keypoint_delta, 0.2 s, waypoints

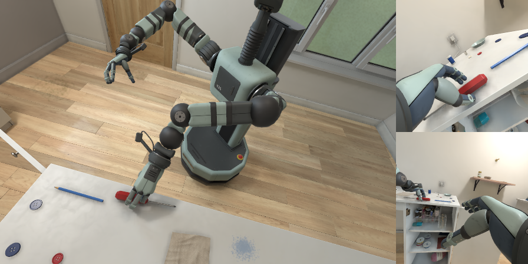R -226 480 607, 37 60 -71, -60 -43 -67, 81, tips 13 -10 103, 18 89 104, 3 90 105, -11 90 102. L -97 544 175, -38 89 -26, 14 33 93, 36, tips 12 -15 105, 20 -64 106, 5 -64 105, -8 -34 56. Camera 1333, 13 78 62, 99 -17 0

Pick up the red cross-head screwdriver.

R499500500500500500500500500 L500504500497495484502505514t500491500i500509500m500508500r500500500
